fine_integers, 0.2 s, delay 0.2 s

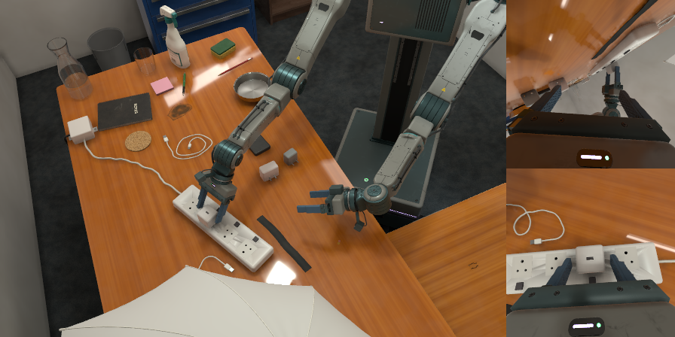R 879 -420 71, 51 -19 -84, -35 -94 0, 73. L 754 -143 89, 14 -94 -32, 85 -5 53, 110. Camera 1492 96 1282, -53 -30 -79, -38 92 -9
87933,-42048,7103,28674,-5235,8562,7252,75389,-14340,8879,16350,10361,-5570,11000

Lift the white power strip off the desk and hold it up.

88444,-42252,6287,28696,-5242,8531,3252,75367,-14340,8871,16349,10356,-5575,11000
